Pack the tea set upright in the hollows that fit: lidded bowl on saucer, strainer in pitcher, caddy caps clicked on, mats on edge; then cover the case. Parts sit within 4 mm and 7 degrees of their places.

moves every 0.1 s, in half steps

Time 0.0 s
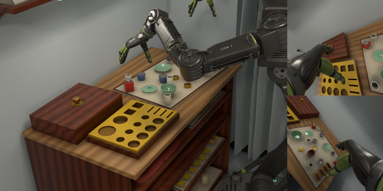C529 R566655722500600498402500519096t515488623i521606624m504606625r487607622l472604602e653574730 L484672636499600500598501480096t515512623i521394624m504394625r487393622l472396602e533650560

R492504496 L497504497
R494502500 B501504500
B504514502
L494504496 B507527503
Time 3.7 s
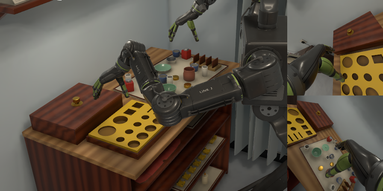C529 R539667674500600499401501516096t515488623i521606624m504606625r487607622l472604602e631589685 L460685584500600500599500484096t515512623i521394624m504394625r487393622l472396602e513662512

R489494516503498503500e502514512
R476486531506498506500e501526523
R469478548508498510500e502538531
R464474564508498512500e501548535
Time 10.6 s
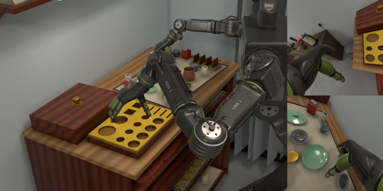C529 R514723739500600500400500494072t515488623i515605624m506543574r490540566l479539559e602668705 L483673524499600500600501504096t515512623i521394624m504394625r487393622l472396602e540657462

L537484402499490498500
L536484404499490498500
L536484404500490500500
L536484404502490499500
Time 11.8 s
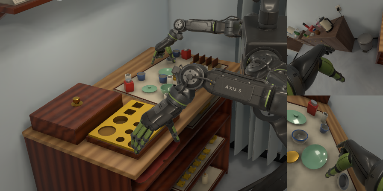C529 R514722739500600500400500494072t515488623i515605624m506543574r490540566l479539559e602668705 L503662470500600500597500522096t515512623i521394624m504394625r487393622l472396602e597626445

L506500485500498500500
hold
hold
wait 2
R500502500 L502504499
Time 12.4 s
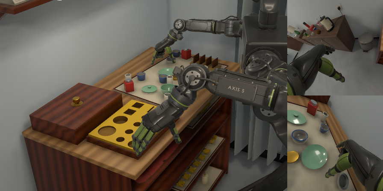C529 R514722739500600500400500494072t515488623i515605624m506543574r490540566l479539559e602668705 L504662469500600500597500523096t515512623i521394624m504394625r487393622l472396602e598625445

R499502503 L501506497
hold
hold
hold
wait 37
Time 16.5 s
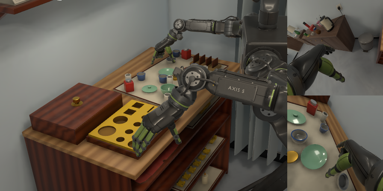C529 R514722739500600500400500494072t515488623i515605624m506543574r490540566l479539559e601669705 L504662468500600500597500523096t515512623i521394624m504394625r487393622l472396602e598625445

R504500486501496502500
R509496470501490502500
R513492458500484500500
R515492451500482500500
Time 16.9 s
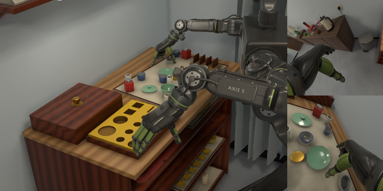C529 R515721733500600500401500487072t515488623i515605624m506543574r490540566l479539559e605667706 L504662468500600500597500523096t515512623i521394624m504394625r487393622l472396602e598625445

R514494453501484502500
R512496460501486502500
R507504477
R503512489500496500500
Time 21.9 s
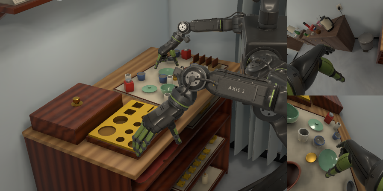C529 R518723724499600501403499477072t515488623i515605624m506543574r490540566l479539559e610665706 L504662468500600500597500523096t515512623i521394624m504394625r487393622l472396602e598625445

R499534498
R500536500
R500530500
R500520500
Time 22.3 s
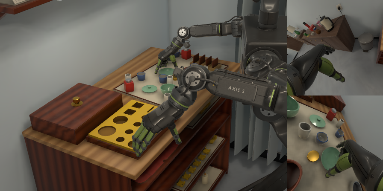C529 R518730724499600501403499477072t515488623i515605624m506543574r490540566l479539559e609669705 L504662468500600500597500523096t515512623i521394624m504394625r487393622l472396602e598625445

hold
R500504500
Rt500505502i500490502
hold
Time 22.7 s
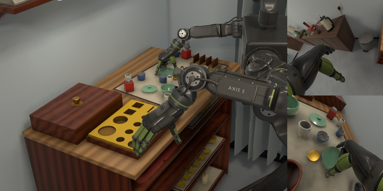C529 R518731724499600501403499477069t515489623i515602624m506543574r490540566l479539559e609669705 L504662468500600500597500523096t515512623i521394624m504394625r487393622l472396602e598625445

Ri500492501
Rt500504501i500498501
Rt500509502i500494501m500500499r500500499l500500499
Rt500514503i501488502m500500497r500500497l500500497
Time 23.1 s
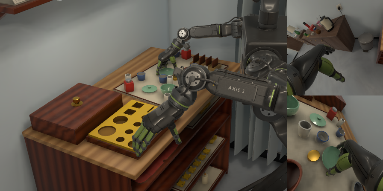C529 R518731724499600501403499477063t515492624i515598626m506543574r490540566l479539559e609669705 L504662468500600500597500523096t515512623i521394624m504394625r487393622l472396602e598625445

Rt500515503i501486502l501500497
Ri500486502m500500497r500500497
Rm500500497r500500497l501501498
Rm500500497r500500497l500500498
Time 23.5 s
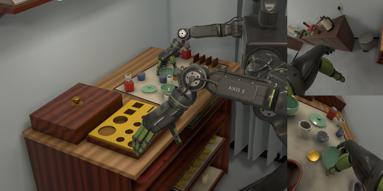C529 R518731724499600501403499477062t515493625i515596626m506543569r490540562l479540555e609669705 L504662468500600500597500523096t515512623i521394624m504394625r487393622l472396602e598625445

Rm500500497r500500497l500500498
R500504500498500501500m500500497r500500497l500500498
hold
Rm500500497r500501498l500501498
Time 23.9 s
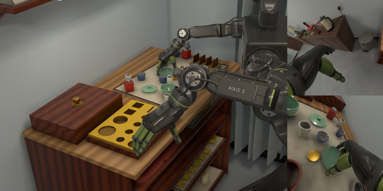C529 R518731724499600500403499477062t515493625i515596626m506543566r491540559l479540553e609670705 L504662468500600500597500523096t515512623i521394624m504394625r487393622l472396602e598625445

hold
hold
R502504499m500501498r499501499l500501499
R502504499502500499500
hold
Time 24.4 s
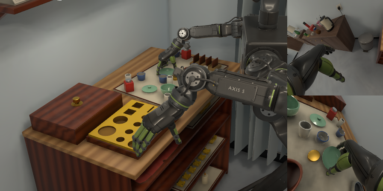C529 R518731724499600501403499477062t515493625i515597626m506544563r490541557l478541551e609669705 L504662468500600500597500523096t515512623i521394624m504394625r487393622l472396602e598625445

Rm500501500r500501499l500501500
hold
hold
R500484500
R499462496
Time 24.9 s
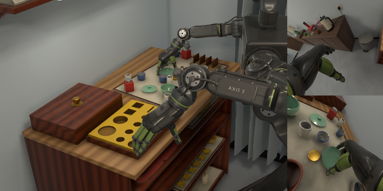C529 R518729724499600501403499477063t515493625i515596626m506545563r490542556l478542551e610668705 L504662468500600500597500523096t515512623i521394624m504394625r487393622l472396602e598625445

R491436486
R486426469
R474436445
R462458422
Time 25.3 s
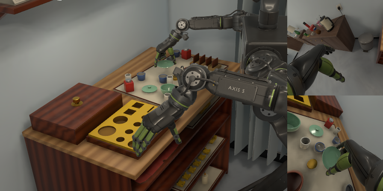C529 R515715717499600501403499477062t515493625i515596626m506545563r490542556l478542551e611662707 L504662468500600500597500523096t515512623i521394624m504394625r487393622l472396602e598625445

R456482411498502501500
R455496407
R454502406
R454500406500502500500
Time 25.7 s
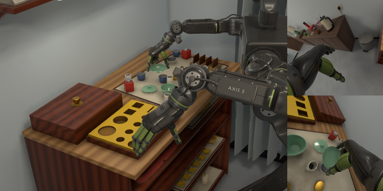C529 R505713697499600500403499478062t515493625i515596626m506545563r490542556l478542551e604668705 L504662468500600500597500523096t515512623i521394624m504394625r487393622l472396602e598625445

R456500405
R456500405500502500500
R457502407
R457502407498502501500
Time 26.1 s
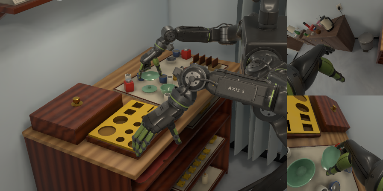C529 R495712676499600501402499479062t515493625i515596626m506545563r490542556l478542551e591677700 L504662468500600500597500523096t515512623i521394624m504394625r487393622l472396602e598625445

R457502407
R456500405
R456500405501502502500
R457500407
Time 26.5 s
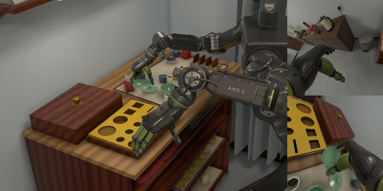C529 R485712654499600500402499481062t515493625i515596626m506545563r490542556l478542551e577684690 L504662468500600500597500523096t515512623i521394624m504394625r487393622l472396602e598625445

R457500409
R457500407500502500500
R457502407
R459502408
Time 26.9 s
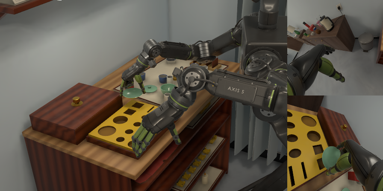C529 R475712633499600500402499482062t515493625i515596626m506545563r490542556l478542551e562688676 L503662468500600500597500523096t515512623i521394624m504394625r487393622l472396602e598625445

R459500408
R459498408501502502500
R459500408
R459500408498502501500e446480425
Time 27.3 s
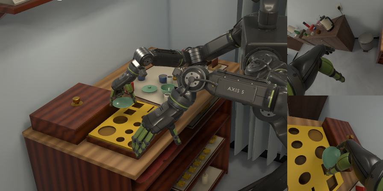C529 R466712613499600500401499483062t515493625i515596626m506545563r490542556l478542551e550687660 L503662468500600500597500523096t515512623i521394624m504394625r487393622l472396602e598625445

R457500407498502501500e449474422
R457500409
R462504416501502502500
R467510426
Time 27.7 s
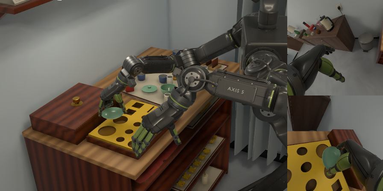C529 R457712595499600500401499484062t515493625i515596626m506545563r490542556l478542551e540682642 L503662468500600500597500523096t515512623i521394624m504394625r487393622l472396602e598625445

R478524446e479476450
R488538468e487482475
R492538490e494490489
R499530496e497496497
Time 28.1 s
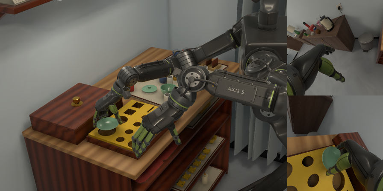C529 R452719584499600500401499485062t515493625i515596626m506545563r490542556l478542551e537678635 L504662468500600500597500523096t515512623i521394624m504394625r487393622l472396602e598625445

R502516499e498496501
hold
hold
hold
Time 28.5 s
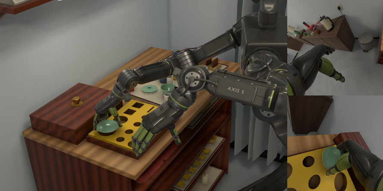C529 R452721583499600500401499484062t515493625i515596626m506545563r490542556l478542551e537678635 L504662468500600500597500523096t515512623i521394624m504394625r487393622l472396602e598625445

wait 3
R503500503
hold
R503500503
hold
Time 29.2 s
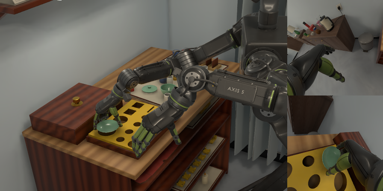C529 R452721584499600500401499484062t515493625i515596626m506545563r490542556l478542551e537679636 L503662468500600500597500523096t515512623i521394624m504394625r487393622l472396602e598625445

hold
R497506503499502498500
R494512506e492486494
R494512506e491484499
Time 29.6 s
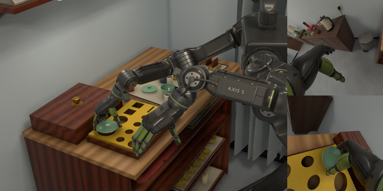C529 R451722584500600500401500485062t515493625i515596626m506545563r490542556l478542551e537678635 L504662468500600500597500523096t515512623i521394624m504394625r487393622l472396602e598625445

R496512506e494488500
R501514502500500500500e496490499
R501512502e496492499
R501508504e496494499
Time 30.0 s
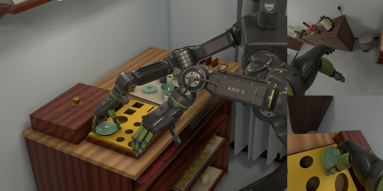C529 R451724585500600500401500485062t515493625i514596626m506545563r490542556l478542551e536676635 L503662468500600500597500523096t515512623i521394624m504394625r487393622l472396602e598625445

R503508503
hold
hold
Rt500510502i501490501r500501500
Rt500503501i500497501
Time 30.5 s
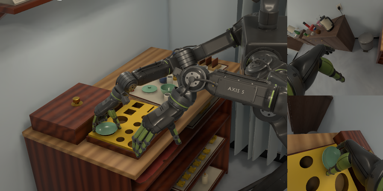C529 R450724585499600500401499485063t515493625i514596626m506545563r490542556l478542551e536676636 L504662468500600500597500523096t515512623i521394624m504394625r487393622l472396602e598625445

Rt500499500i500501500r500499500
Rt500498499i500503500r500499500
Rt500498499i500504499
hold
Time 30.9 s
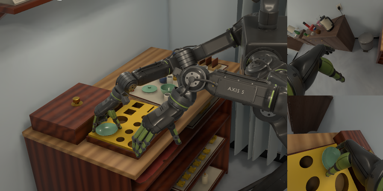C529 R451724585499600500401499485067t515491624i514600625m506545563r490542556l478542551e536676636 L504662468500600500597500523096t515512623i521394624m504394625r487393622l472396602e598625445

Rt498499499
Rt499499500i500503499
Rt500499500i500504499
hold
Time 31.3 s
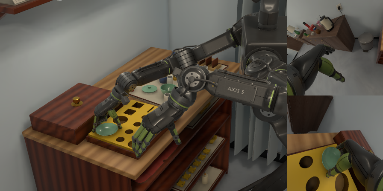C529 R450724585499600500401499485068t514489623i514600626m506545563r490542556l478542551e536676636 L504662468500600500597500523096t515512623i521394624m504394625r487393622l472396602e598625445

Ri500504498
Rt501500500
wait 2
Rt501501500i501504499
hold
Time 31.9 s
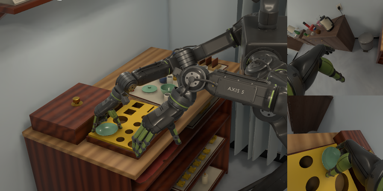C529 R450725585499600500401499485069t515489623i514601625m506545563r490542556l478542551e536676636 L504662468500600500597500523096t515512623i521394624m504394625r487393622l472396602e598625445

hold
Ri500502499
hold
Ri500500499
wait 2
Rt501502500i500501499
Rt501504500
hold
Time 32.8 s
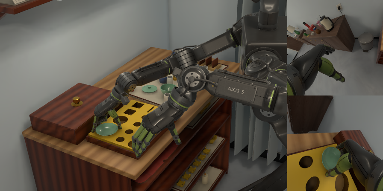C529 R450725585499600500401499485068t516490623i515602625m506545563r490542556l478542551e536676635 L504662468500600500597500523096t515512623i521394624m504394625r487393622l472396602e598625445

Rt500503501
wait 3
Rt499501500
Ri499503498
hold
Ri499504498
Ri500505498
hold
Ri500505498
hold
Ri500505498
hold
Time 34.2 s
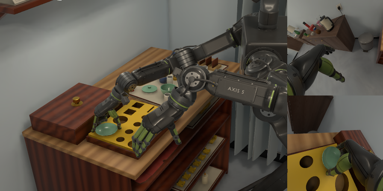C529 R451725585500600500401500485066t516493624i514603625m506545563r490542556l478542551e536676635 L504662468500600500597500523096t515512623i521394624m504394625r487393622l472396602e598625445

Ri501506497
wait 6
Ri500504498
hold
hold
hold
R503500501
R503484501i499504498
R504464505t499505501i499499498
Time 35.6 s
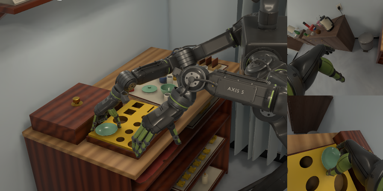C529 R451722585500600500401500485066t515494624i514605624m506545563r490542556l478542551e536676636 L503662468500600500597500523096t515512623i521394624m504394625r487393622l472396602e598625445

R514446518t500502502i500497501m500499504r500499502l500499501
R530442534499496503500t500499501i501496502m500498507r500499506l501498505
R548462556498492501500m500498507l500499503
R562488574499490498500m500500506l501499505
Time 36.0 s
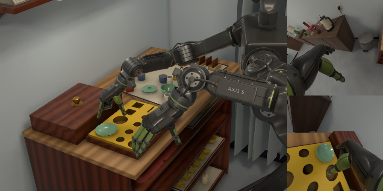C529 R458712594499600500402499482063t515494625i515600626m506543570r490541562l478540555e538676648 L504662468500600500597500523096t515512623i521394624m504394625r487393622l472396602e598625445

R567500583500490500500t500499500m500500504r500500502l500499504e543514600
R570502584500490500500r500500502l501499503e549508600
R571504582499490498500m500500502r500500502l500500502e555504591 L503502501
R571504582499490498500r500500502l500500501
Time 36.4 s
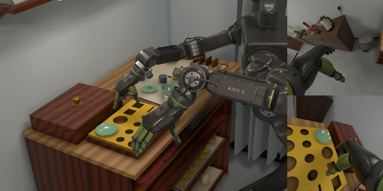C529 R473712612498600500403498474063t515493625i515599626m506543574r490541564l479539559e549679670 L504662468500600500597500523096t515512623i521394624m504394625r487393622l472396602e598625445

R569502583499488498500r500500502
R569504583499488498500
R569504583500490500500
R572504584500490500500
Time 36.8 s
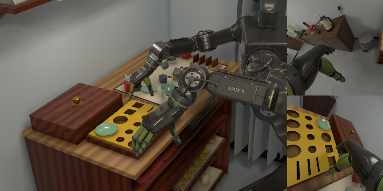C529 R486712628498600500405498468063t515493625i515599626m506543574r490541566l478539559e566678688 L504662468500600500597500523096t515512623i521394624m504394625r487393622l472396602e598625445

R572504584499490498500
R569504583499490498500
R569504583500490500500
R569502583500490500500
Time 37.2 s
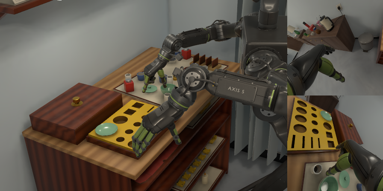C529 R504713648498600500409498460063t515493625i515599626m506543574r490541566l478539559e586670701 L504662468500600500597500523096t515512623i521394624m504394625r487393622l472396602e598625445

R565502576499490498500
R558504569499490498500
R549504560500492500500
R538506546500494500500
